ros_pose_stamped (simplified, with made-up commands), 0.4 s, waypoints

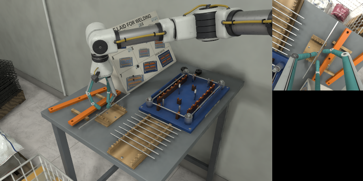R 564 -579 51, 0 0 -100, 74 -67 0, 31, tips 0 -9 200, 25 14 200, -24 14 200. Base. Camera 468 233 640, -3 -84 -55, -100 5 -3
pose: {position: {x: 0.5638, y: -0.5787, z: 0.0507}, orientation: {x: -0.914, y: -0.406, z: 0.002, w: 0.000}}
gripper: {position: 0.0308}
thumb: {thumb_x: 0.0000, thumb_y: -0.0088, thumb_z: 0.2000}
index: {index_x: 0.0245, index_y: 0.0142, index_z: 0.1997}
middle: {middle_x: -0.0244, middle_y: 0.0142, middle_z: 0.1999}
base: {forward: 0.0000, left: 0.0000, turn_left: 0.000}

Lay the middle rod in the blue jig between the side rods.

pose: {position: {x: 0.5614, y: -0.5798, z: 0.0511}, orientation: {x: -0.913, y: -0.408, z: 0.002, w: 0.000}}
index: {index_x: 0.0241, index_y: 0.0137, index_z: 0.1997}
middle: {middle_x: -0.0245, middle_y: 0.0142, middle_z: 0.1999}
base: {forward: 0.0000, left: -0.0002, turn_left: 0.001}
